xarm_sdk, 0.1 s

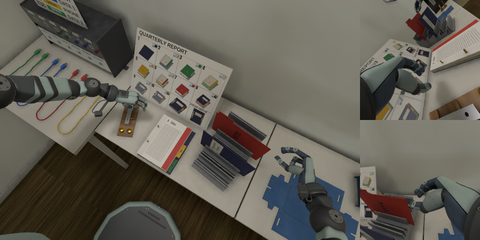R 593 -337 227, 29 79 -55, 95 -30 6, 18, tips 13 24 104, 20 55 105, 5 55 105, -8 34 55. L 564 205 97, 14 -27 -95, -47 83 -30, 30, tips 12 -18 104, 20 -61 105, 5 -61 105, -9 -34 55. Base. Camera 307 -150 841, 36 22 -91, 48 -88 -2
right.set_servo_cartesian([593.4, -337.2, 227.3, 173.8, -56.6, 77.4])
right.set_gripper_position(193)
right.move_thumb(12.9, 23.8, 104.0)
right.move_index(19.9, 54.7, 105.2)
right.move_middle(5.4, 54.7, 105.4)
right.move_ring(-8.2, 33.6, 55.5)
left.set_servo_cartesian([563.9, 204.6, 97.1, -162.2, -0.7, -151.0])
left.set_gripper_position(320)
left.move_thumb(12.4, -17.7, 104.3)
left.move_index(19.8, -60.8, 105.4)
left.move_middle(5.2, -60.6, 105.2)
left.move_ring(-8.6, -33.6, 55.2)
base.move(0.0, 0.0, 0.0)

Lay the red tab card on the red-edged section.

right.set_servo_cartesian([596.3, -336.3, 227.6, 171.7, -55.7, 79.0])
right.set_gripper_position(194)
right.move_thumb(12.8, 23.9, 104.0)
right.move_index(19.9, 54.6, 105.3)
right.move_middle(5.5, 54.6, 105.5)
right.move_ring(-8.2, 33.6, 55.0)
left.set_servo_cartesian([563.7, 204.4, 97.4, -162.2, -0.7, -151.0])
left.set_gripper_position(322)
left.move_thumb(12.3, -17.7, 104.6)
left.move_index(19.7, -60.4, 105.5)
left.move_middle(5.2, -60.7, 105.3)
left.move_ring(-8.6, -33.6, 55.1)
base.move(0.1, 0.2, 0.0)
